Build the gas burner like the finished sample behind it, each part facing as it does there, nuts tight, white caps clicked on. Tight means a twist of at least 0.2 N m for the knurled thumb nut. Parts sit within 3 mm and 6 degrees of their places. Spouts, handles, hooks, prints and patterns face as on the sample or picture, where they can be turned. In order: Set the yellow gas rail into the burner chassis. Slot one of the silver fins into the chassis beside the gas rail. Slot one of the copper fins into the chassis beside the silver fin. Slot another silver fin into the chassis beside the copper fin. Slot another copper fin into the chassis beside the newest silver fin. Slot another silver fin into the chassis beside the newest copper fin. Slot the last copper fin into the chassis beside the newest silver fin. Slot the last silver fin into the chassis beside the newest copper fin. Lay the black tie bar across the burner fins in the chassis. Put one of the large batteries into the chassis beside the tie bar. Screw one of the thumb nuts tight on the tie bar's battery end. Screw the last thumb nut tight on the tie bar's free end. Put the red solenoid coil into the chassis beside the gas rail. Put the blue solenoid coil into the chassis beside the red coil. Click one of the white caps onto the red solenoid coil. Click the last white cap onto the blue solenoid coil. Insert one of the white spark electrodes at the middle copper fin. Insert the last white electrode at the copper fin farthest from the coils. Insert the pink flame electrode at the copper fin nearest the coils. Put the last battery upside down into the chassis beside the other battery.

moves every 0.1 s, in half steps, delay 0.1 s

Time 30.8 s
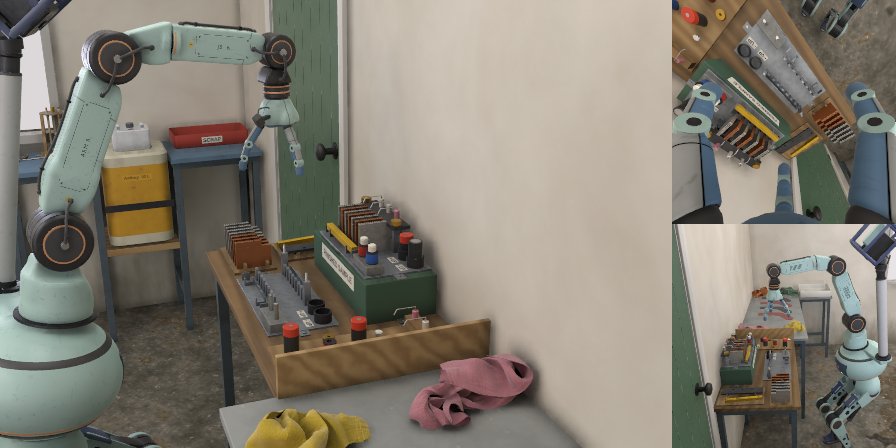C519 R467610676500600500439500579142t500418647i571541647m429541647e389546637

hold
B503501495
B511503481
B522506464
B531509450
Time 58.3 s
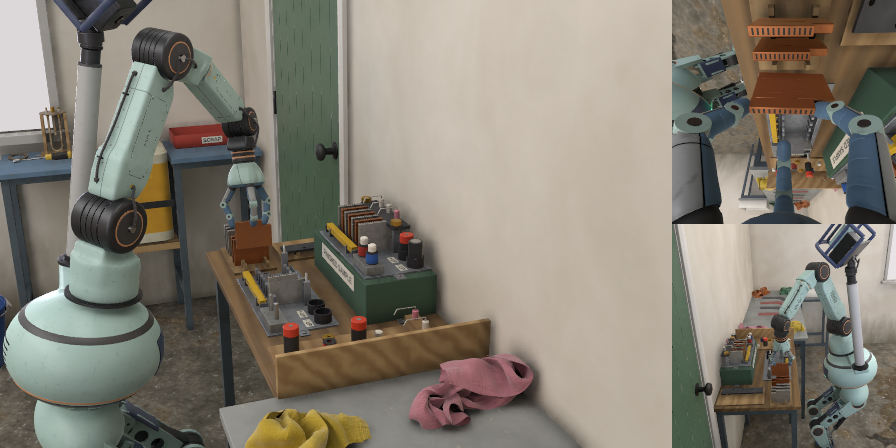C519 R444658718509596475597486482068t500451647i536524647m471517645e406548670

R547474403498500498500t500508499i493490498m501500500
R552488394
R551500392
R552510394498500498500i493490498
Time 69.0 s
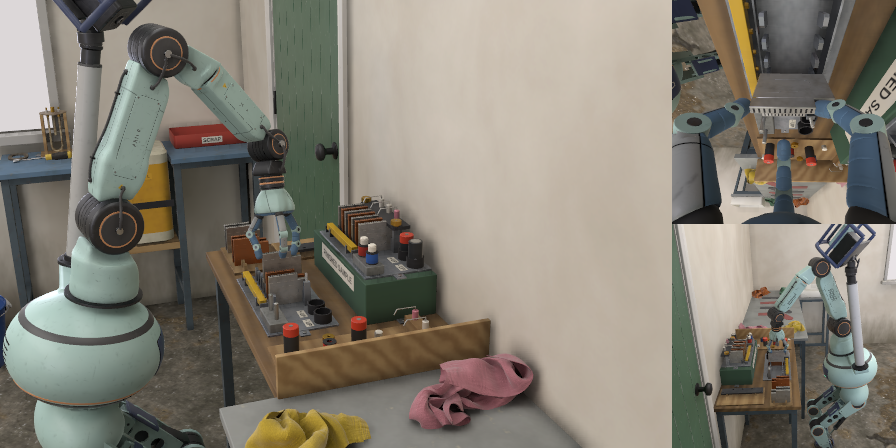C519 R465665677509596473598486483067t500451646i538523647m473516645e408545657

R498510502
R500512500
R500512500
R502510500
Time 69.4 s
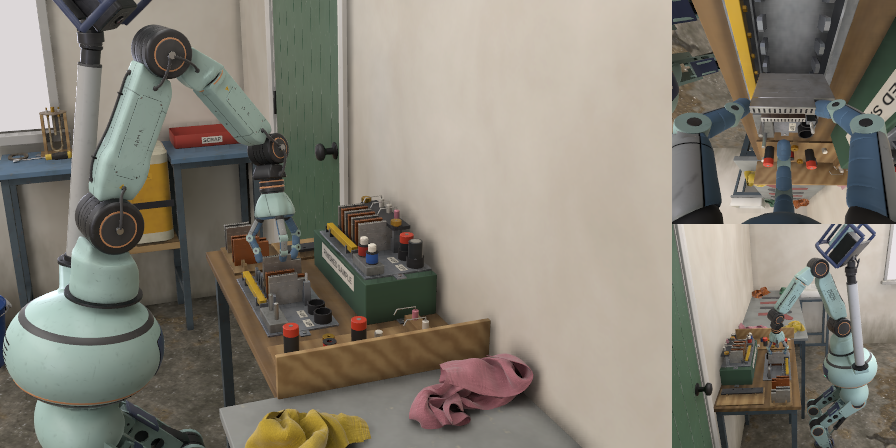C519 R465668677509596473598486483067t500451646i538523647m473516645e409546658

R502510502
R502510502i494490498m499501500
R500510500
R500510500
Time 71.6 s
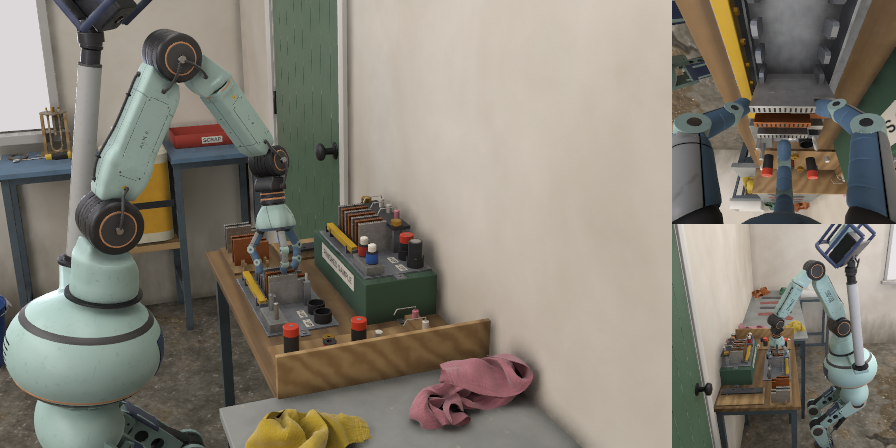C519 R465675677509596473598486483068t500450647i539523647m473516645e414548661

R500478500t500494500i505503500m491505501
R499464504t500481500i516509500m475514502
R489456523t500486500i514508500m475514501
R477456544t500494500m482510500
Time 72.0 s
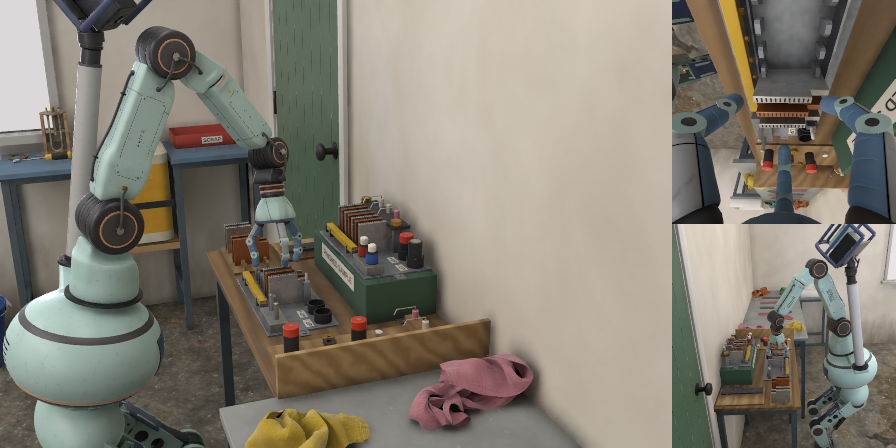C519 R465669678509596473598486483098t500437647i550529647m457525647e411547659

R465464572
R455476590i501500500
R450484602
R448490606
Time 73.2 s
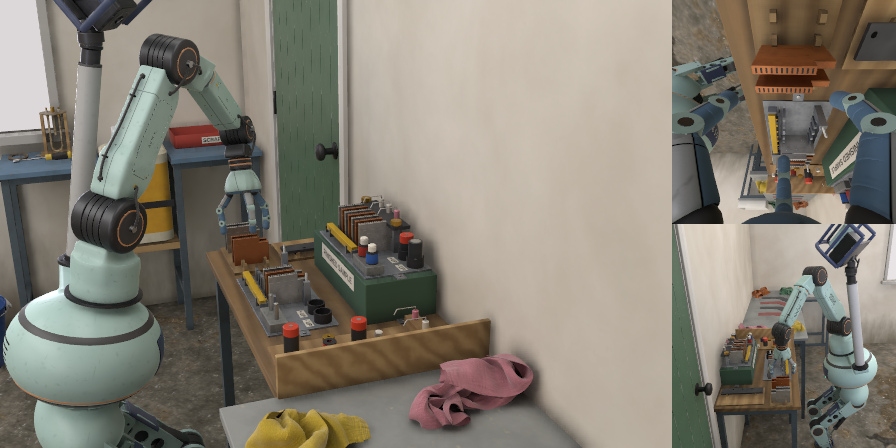C519 R440667727509596473598486484112t500435647i556532647m444532647e409553680

hold
hold
hold
R502512502t500512500i491494500m510495500
R502522502502502500500
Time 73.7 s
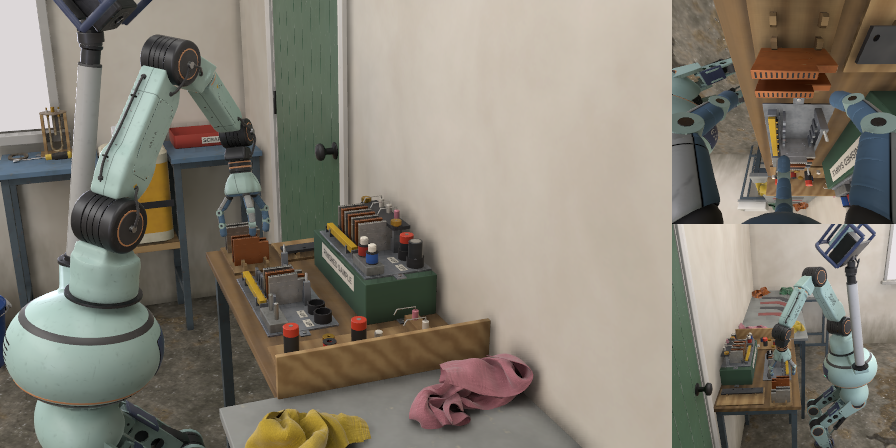C519 R440668727509596474598486483112t500435647i556532647m444532647e409554681

R502524500i491495500m510494500
R500522500t500504500i490495500m510494500
R500518500t500503500i490495500m509495500
R500512500t500505500i496498500m504498500
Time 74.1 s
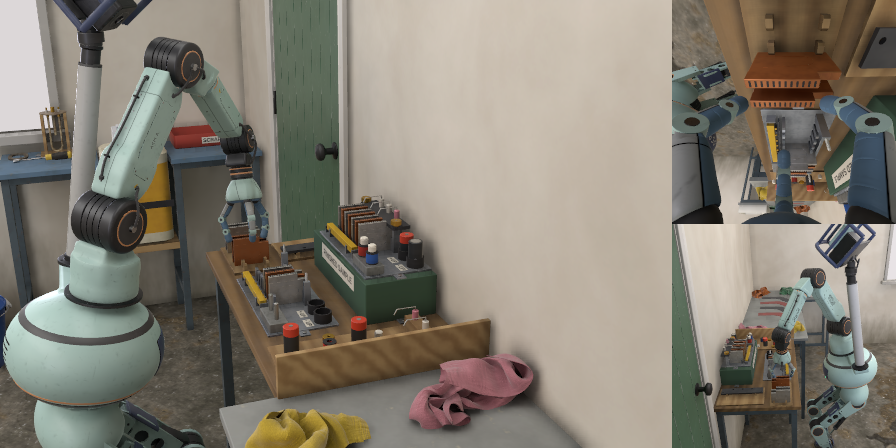C519 R440673727509596475597486482087t500447647i545526647m456525647e410555683

Rt500507500i496497500m503498500
Rt500500499i498498500
Rt500502499i494495499m506496499
Rt500505499i491493498m509495498
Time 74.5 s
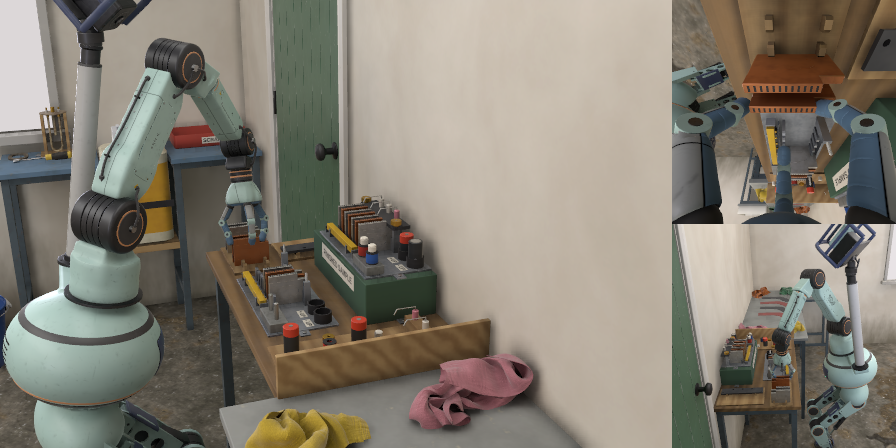C519 R440674727509596475597486483077t500451647i539524647m462522647e411556683

R500502500
Rt500509500i491493499m507496499
Ri491492499
hold
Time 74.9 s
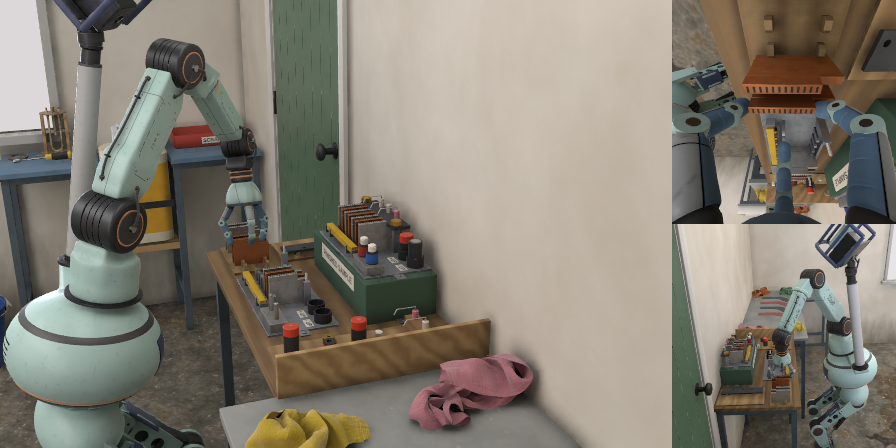C519 R440675727509596475597486483069t500451646i537524646m470517645e411556684

R500498500i492491498
R500480500
R500456500t500507499i493491498m499501500
R503432495t500506499m498501500
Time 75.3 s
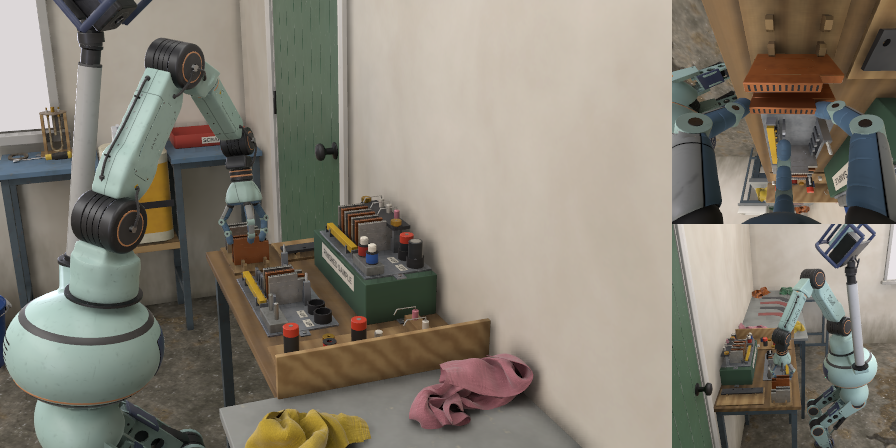C519 R440673727509596475597486483066t500452647i537524647m473516645e410555683

R509418486i494491498
R521426458
R535438430t500508499i493490498m501499500
R548462405
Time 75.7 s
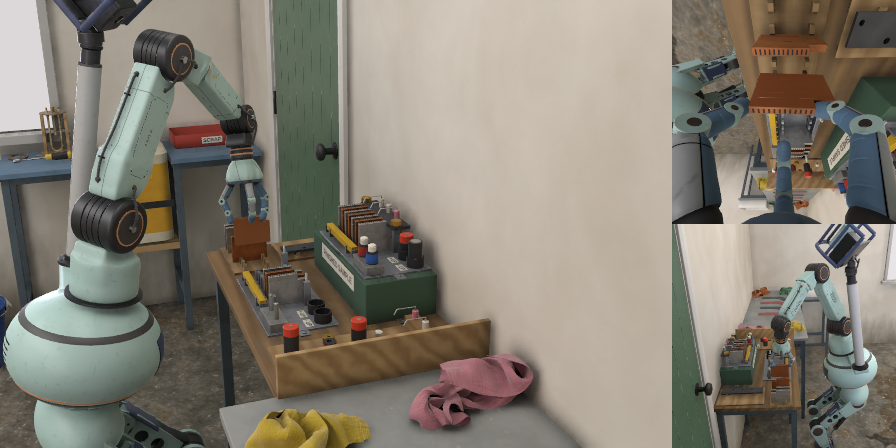C519 R443657723509596475597486483068t500451647i537524646m471517645e406549672

R557480390
R558496388498500498500
R556510389
R548528405
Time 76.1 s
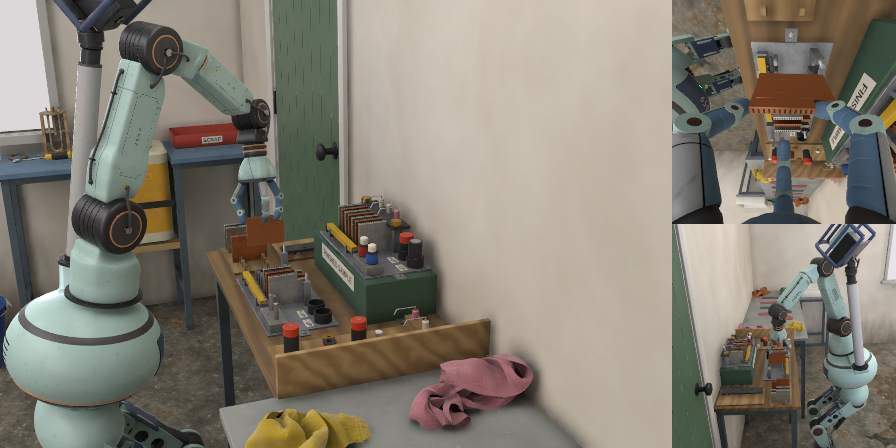C519 R454652700509596475597486483067t500451647i537523646m472516645e403544659

R536542426
R522550454
R511548477i494489498
R505530493
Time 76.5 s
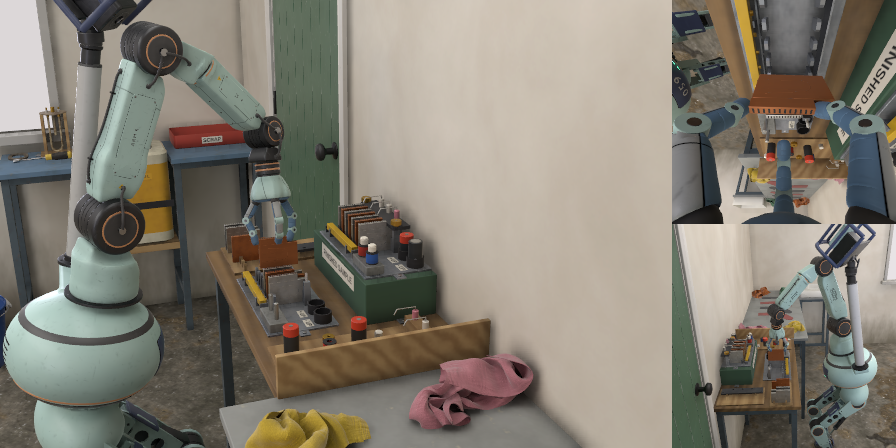C519 R462660683510596474597486483067t500451647i537524646m472516645e405544656

R500516500
hold
hold
hold
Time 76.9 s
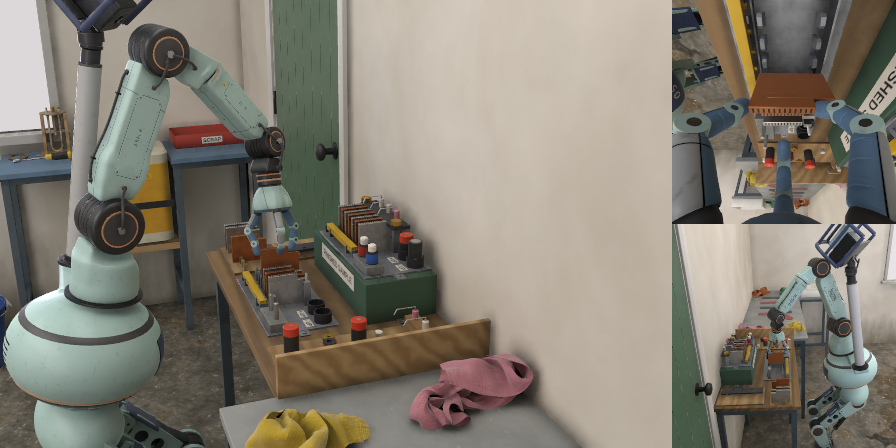C519 R463665682510596474597485483067t500451647i537523646m472516645e408545658

R500502500
R500506502500498500500
R498510502500496500500
R498510502
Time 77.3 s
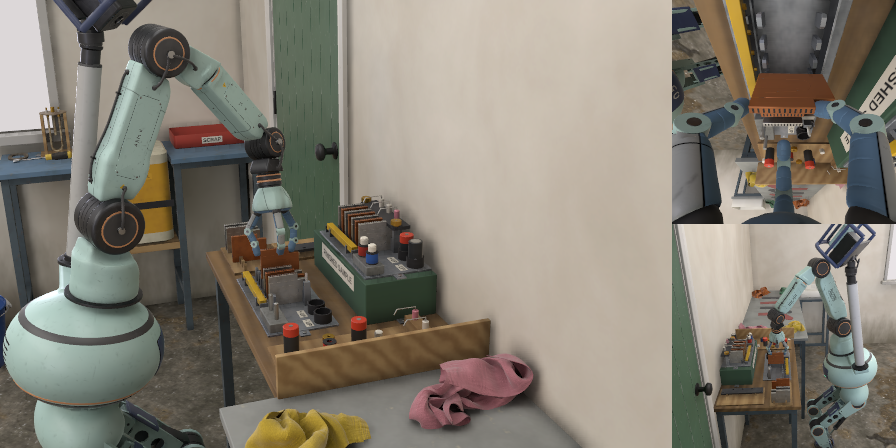C519 R463665683510596474597485483067t500451647i537523646m472516645e408546658

R498510502
R500510500
R500510500
R500512500
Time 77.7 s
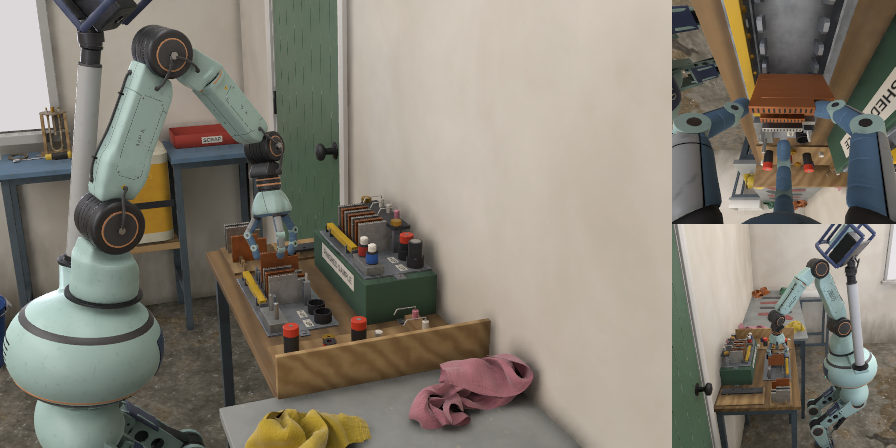C519 R463668683510596474598485484067t500451647i537523646m472516645e409546659

R502512500
R502510500
R500510502
R500510502
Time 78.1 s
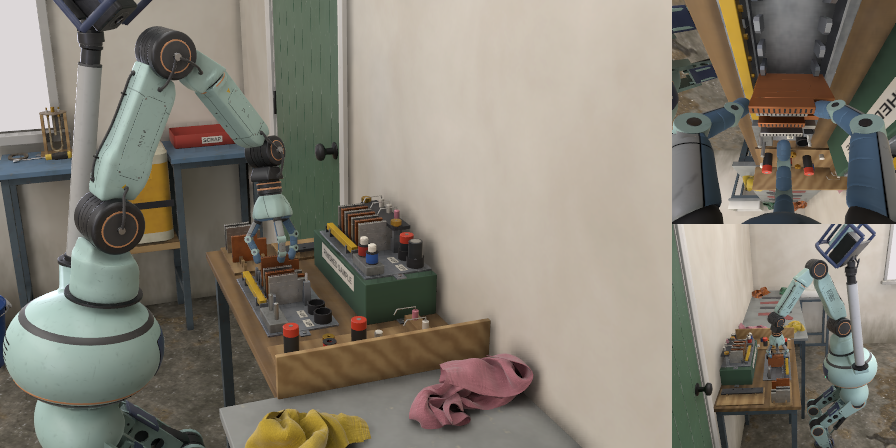C519 R463670683510596474598485484067t500451647i537523646m472516645e411547661

R500510500
R500510500
R500510500
R500510500
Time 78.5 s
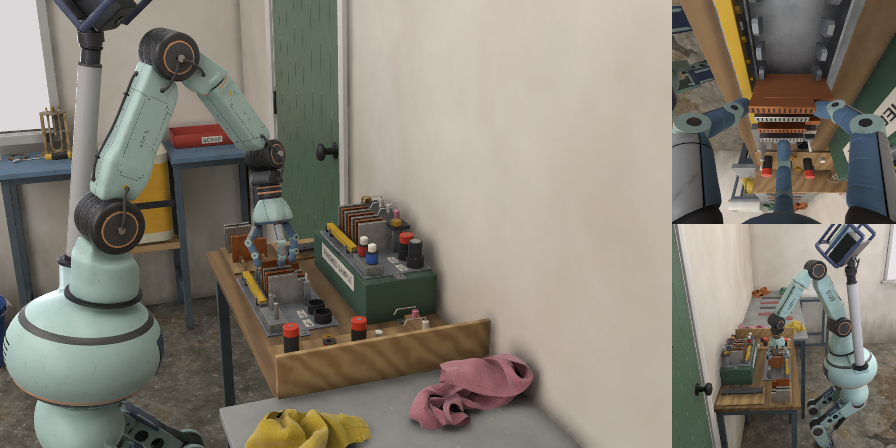C519 R463673683510596474598485484067t500451646i537523646m472516645e412548662

R500510498
R500510498
R500508500
hold
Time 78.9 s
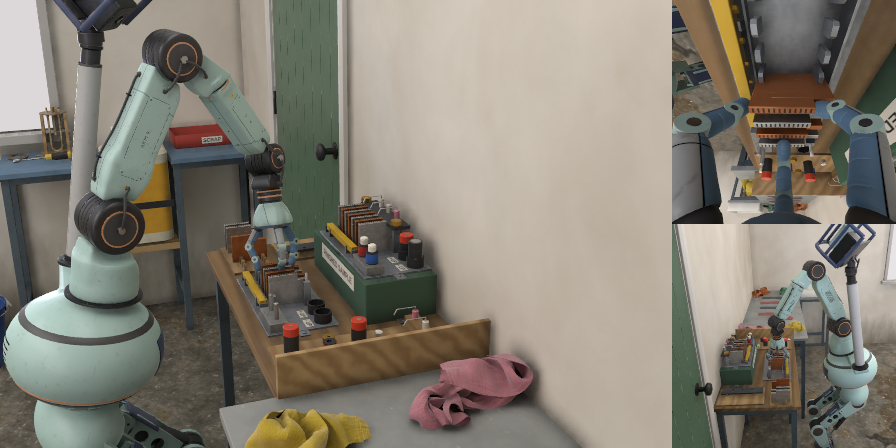C519 R463675683510596474598485484067t500451646i537523646m472516645e414549663

R500500500
hold
R500500500
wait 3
Rt500504500i497494500
R500498500t500501500i500499500
R500496500t500498500i502501500m498501500
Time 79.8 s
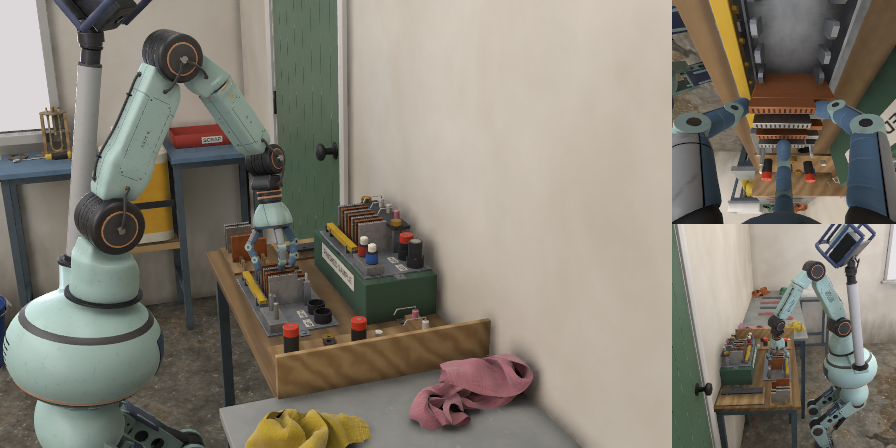C519 R463675683510596474598485484067t500451647i538523647m472516645e414549663

R500492502t500496500i503502500m496502500
R498476502t500491500i507504500m487507501
R497462507t500481500i517509500m475515502
R488458527t500487500i514507500m477514501
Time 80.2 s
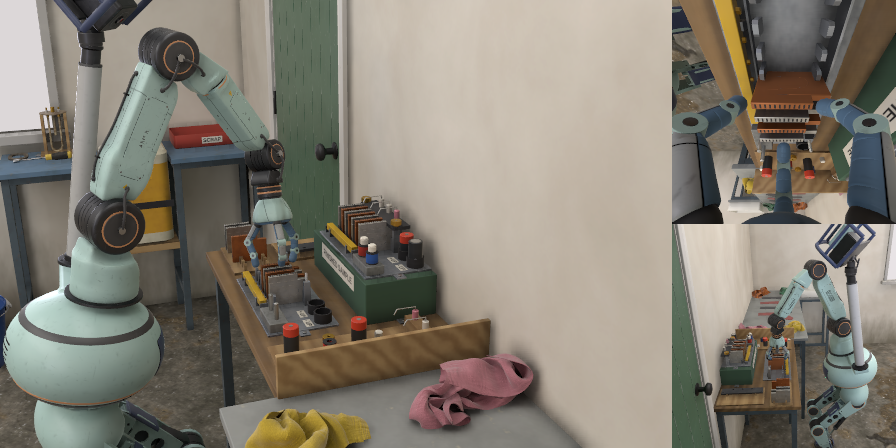C519 R463671683511596474598485484083t500443647i543526647m464520646e412548662

R477460552t500496500
R465468580498500502500
R455476601
R450484612i501500500
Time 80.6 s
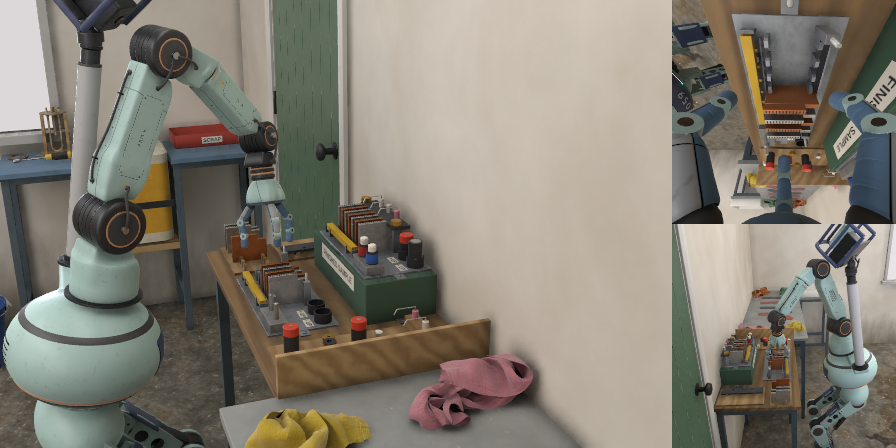C519 R457663697510596474598486484112t500435647i555532647m445532646e408546662

R450490612
R450494612500502502500
R450498612m499500500
R450502614
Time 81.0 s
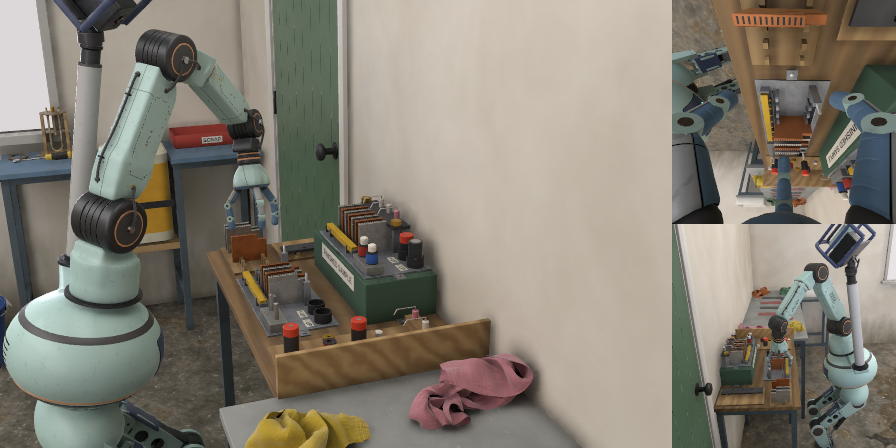C519 R446661722509596473598486484112t500435647i556532647m445532646e408550673

R451506608
R458514596502502500500
R465520580
R476528555
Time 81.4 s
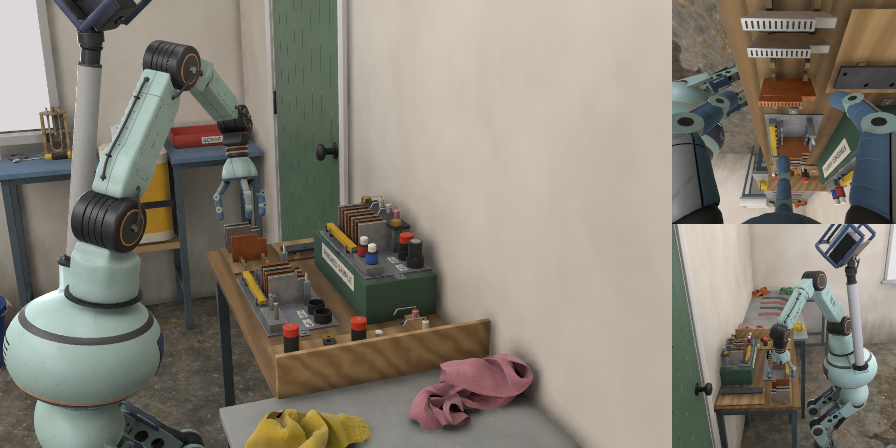C519 R435662744509596473598486483112t500435647i556532647m444532646e408557688

R485532532502500502500
R493524516
R499514504
hold
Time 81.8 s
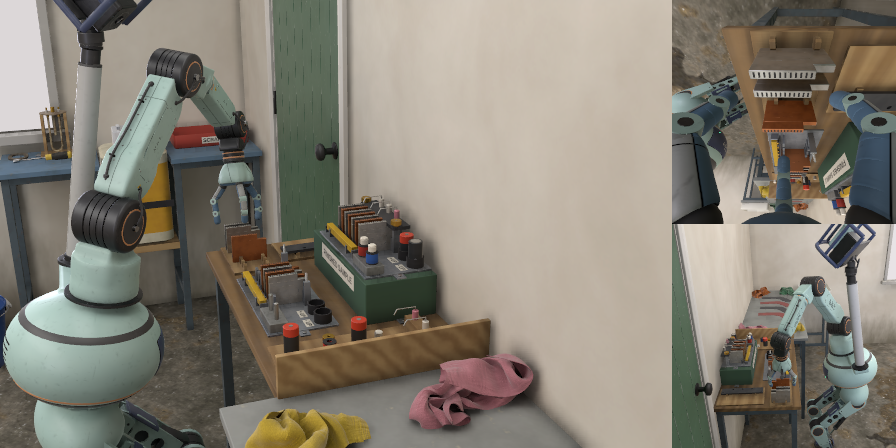C519 R432668751509596474598487483112t500435647i556532647m444532646e408562696

hold
hold
R500510500t500512500i490494500m511494500
R500520498
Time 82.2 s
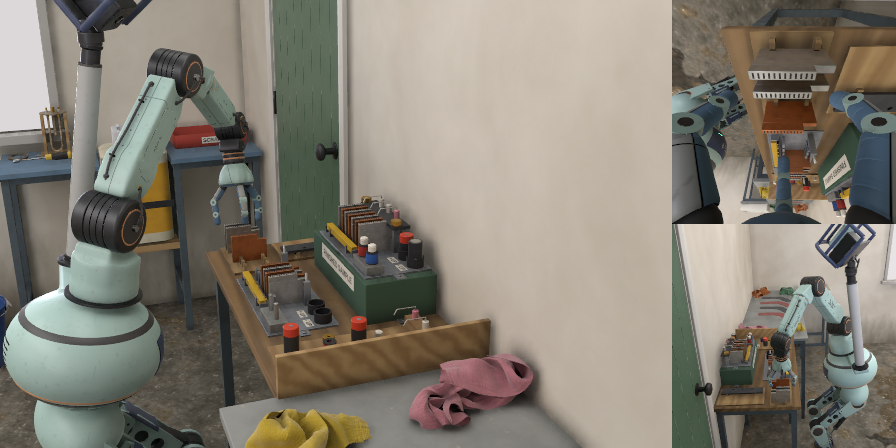C519 R432669751509596474598487483112t500436647i555532647m445532646e408563696

R500522498t500510500i490494500m511494500
R500522498500502500500t500505500i490494500m511494500
R500518500i491495500m505497500
R500512502t500504500i496498500m504498500
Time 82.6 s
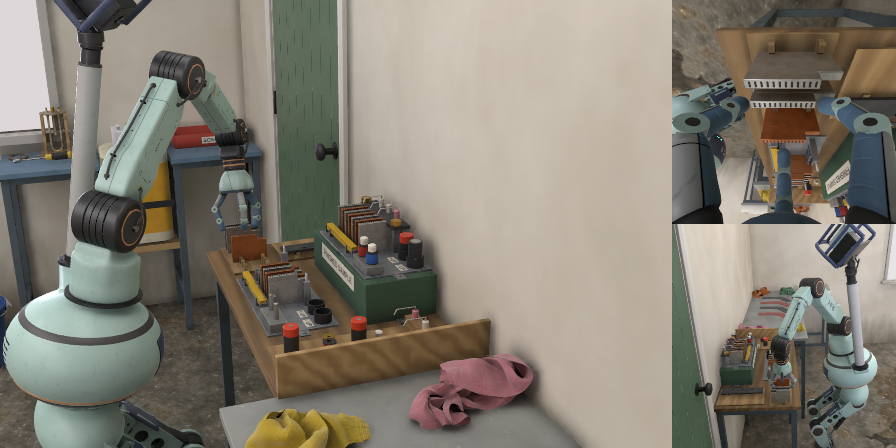C519 R432673750508596474597487482082t500448647i542524647m459524646e408564697

Rt500507500i500500499m503498500
Rt500500499i496497500m505497500
Rt500503499i491493499m508495499
Ri489492498m508495498
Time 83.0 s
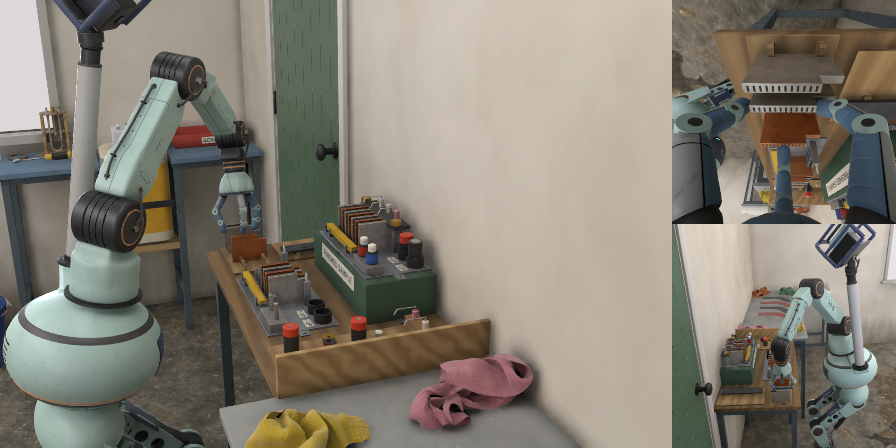C519 R432674751508596474597487482076t500450647i539524646m463521646e409565698

Rt500508499i490492498m508495498
Rt500509499m506497499
hold
Ri492491498
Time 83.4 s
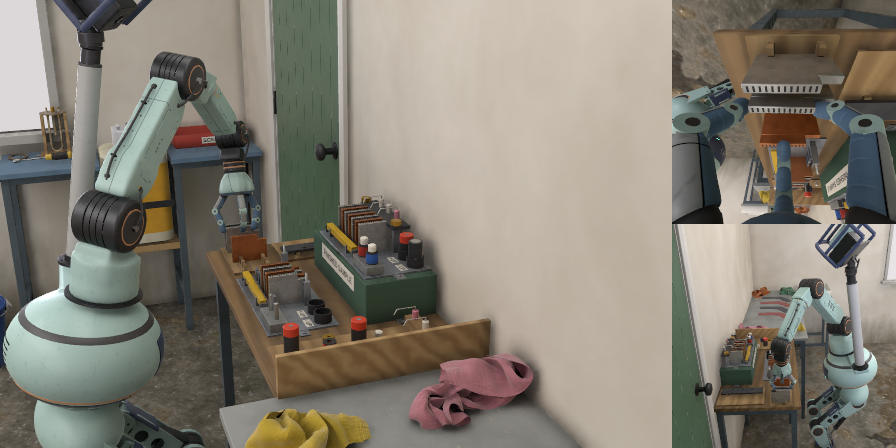C519 R432674751508596474597487482067t500450646i536523646m472516645e409565698

R500496498
R500482500
R500462500
R502440498
R504424491
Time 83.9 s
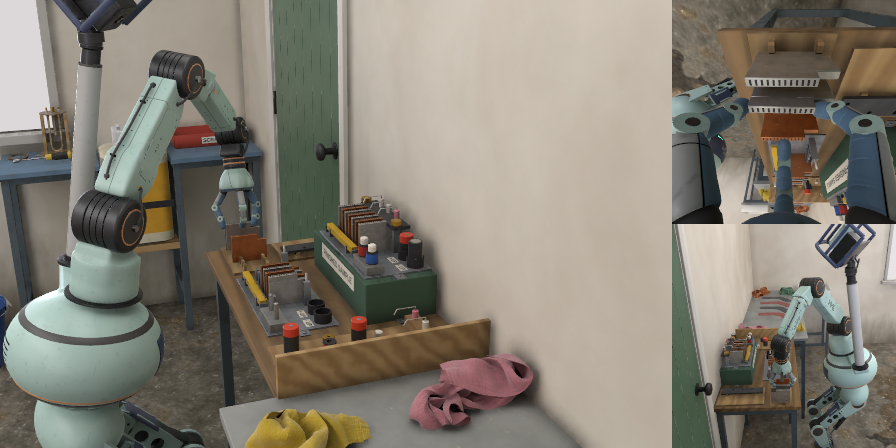C519 R432670751508596474597487482066t500450646i536523646m473515645e408563696

R514426470t500507500i493489499
R524438445
R537456420
R546470403
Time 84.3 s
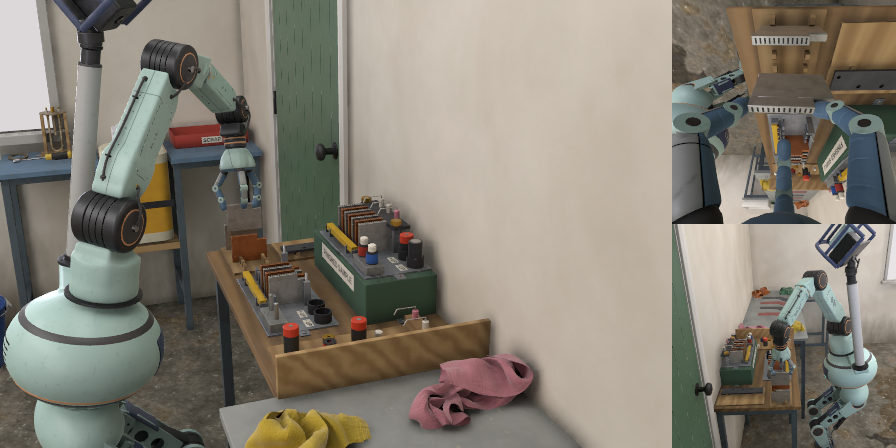C519 R435655744508596474597487482066t500450646i536523647m473515645e407556686

R548482395498500498500
R549492392
R551498392
R549504392
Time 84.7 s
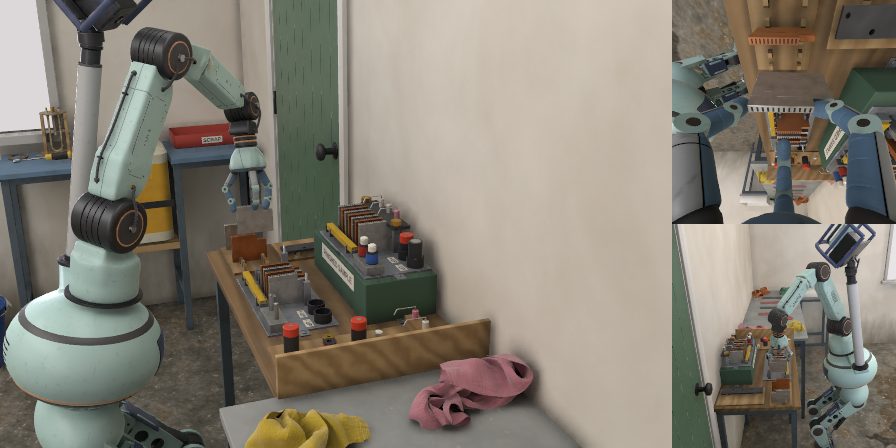C519 R446651721509596474597486482066t500450647i537522647m473515645e406548670

R548512397498498498500
R546520403
R538532415i493489497
R528540436
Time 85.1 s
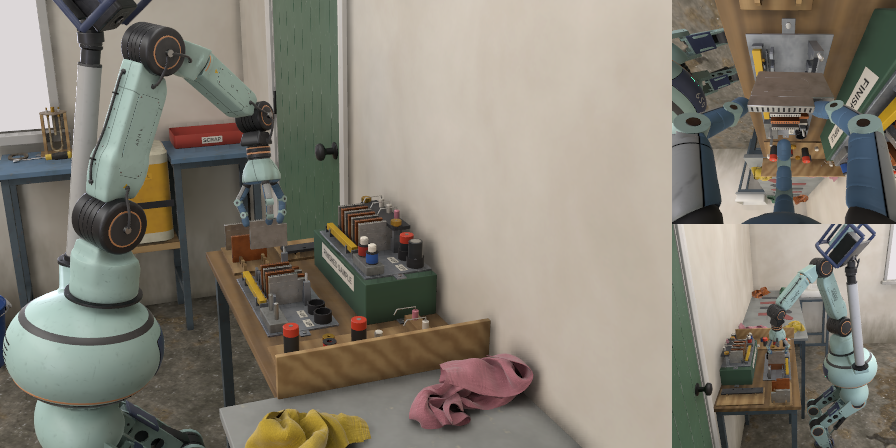C519 R456653698509596474597486483066t500450647i537522647m473515645e405545660

R518544461
R510540481
R505526495
R500514500
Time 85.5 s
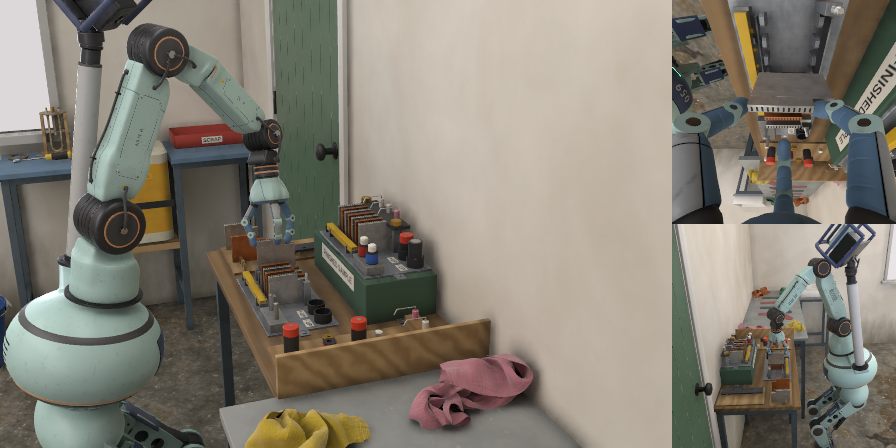C519 R461662689510596473597485483066t500449647i537522647m473515645e408546660

hold
hold
R500500500
hold
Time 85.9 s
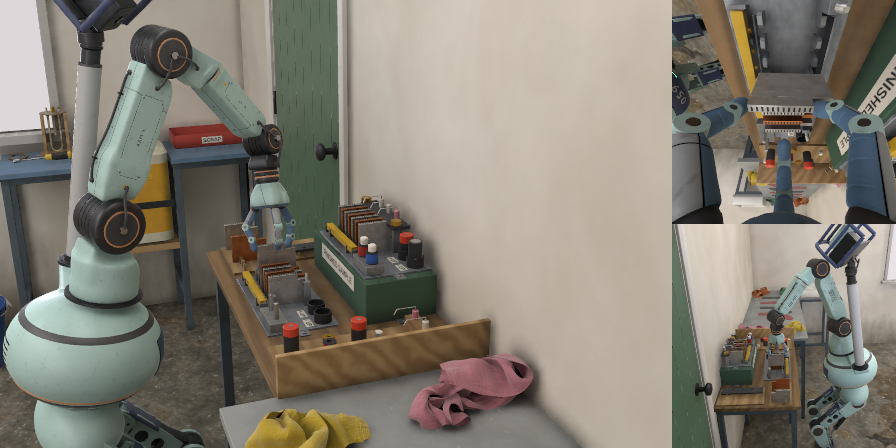C519 R461664688510596473597485483066t500449647i537522646m473515645e409546661

Ri494490498
R500504502
R500508502498498500500
R502510502498496502500
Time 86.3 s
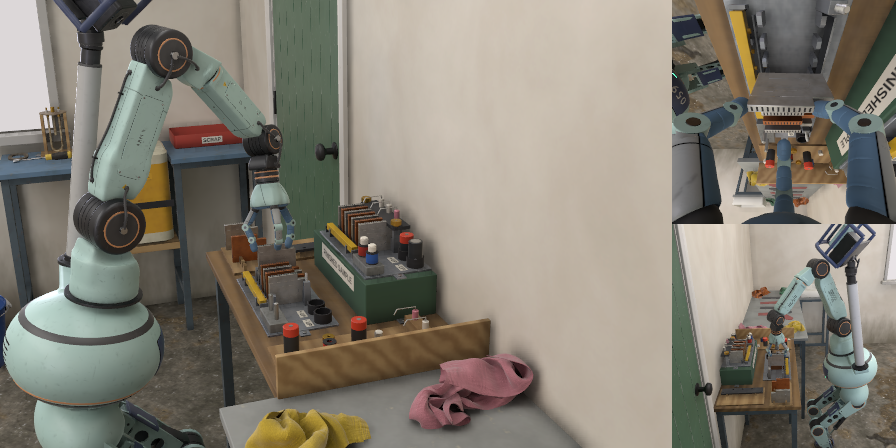C519 R461665688510596473597485483067t500449647i537522647m473515645e409546661

R502512500
R500510500
R500510500
R500510500
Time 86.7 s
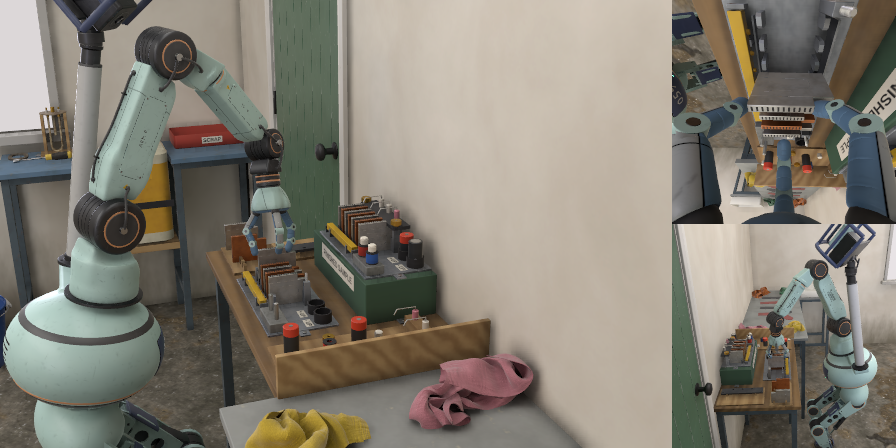C519 R461667689509596472598486485067t500449647i537522646m473515645e411547662

R500510500
R502512502
R502512502
R500510500
